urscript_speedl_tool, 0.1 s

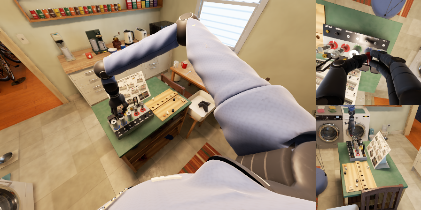R -262 638 472, 0 100 0, -64 0 -77, 5, tips 0 -14 176, 15 14 178, -15 13 178. Base. Head -17 49. Camera 1720, 1 76 65, 100 -1 0

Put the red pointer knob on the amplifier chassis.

speedl(in_tool([0.047, 0.241, 0.071, -0.01, 0.02, 0.41]), a=5)
rq_move(255)
set_thumb([0.000, 0.000, 0.000])
set_index([0.000, 0.000, 0.000])
set_middle([0.000, 0.000, 0.000])
set_base([0.000, 0.000, 0.00])
set_head([0.00, 0.00])
